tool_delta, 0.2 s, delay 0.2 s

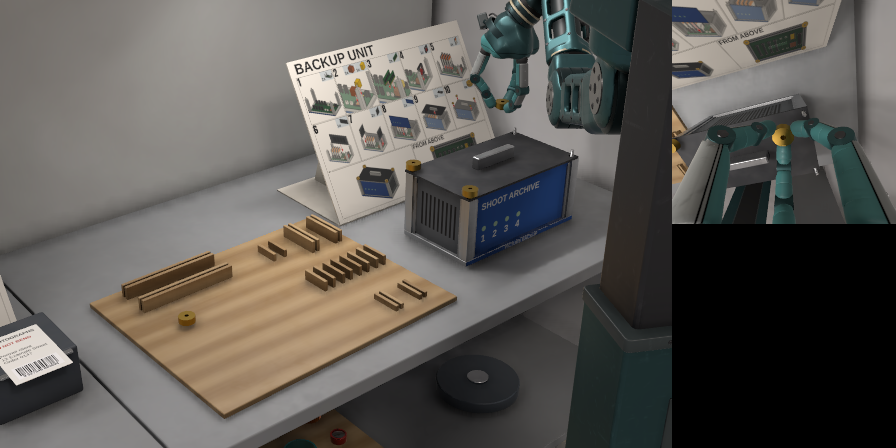R 294 621 1659, -3 100 5, 99 4 -10, 20, tips 0 -20 151, 15 9 151, -16 9 151. Base. Camera 816, 0 46 89, 100 1 0

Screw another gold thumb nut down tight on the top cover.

R509536528495495496485t500507497i490495495m510495495 B500500500
